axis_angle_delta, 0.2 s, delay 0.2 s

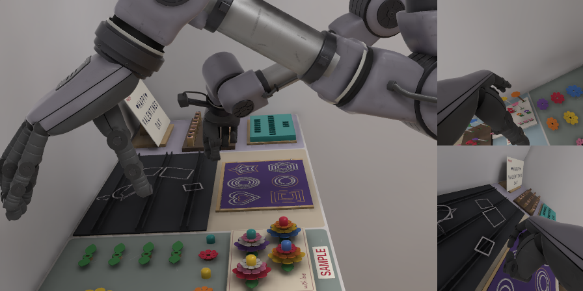R 202 -408 66, 6 8 -99, -2 -100 -8, 0, tips 16 35 107, 22 57 109, 5 44 74, -11 40 66, -27 37 59. L 394 282 283, 0 0 -100, -100 0 0, 96, tips 15 12 123, 26 -105 124, 5 -106 125, -16 -106 122, -40 -102 103. Base. Camera 315 870 500, -9 -95 -30, -99 12 -7

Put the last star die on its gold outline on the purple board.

right position: 4.1 -0.8 1.0; rotation: 0.13 -0.01 0.99 41.0; gripper: 0.0; thumb: 0.0 0.2 0.0; index: 0.0 -0.2 0.0; middle: 0.0 -0.1 0.0; ring: 0.0 0.0 -0.1; little: 0.0 0.0 0.0
left position: 0.0 0.0 0.0; rotation: 0.63 -0.56 0.54 0.1
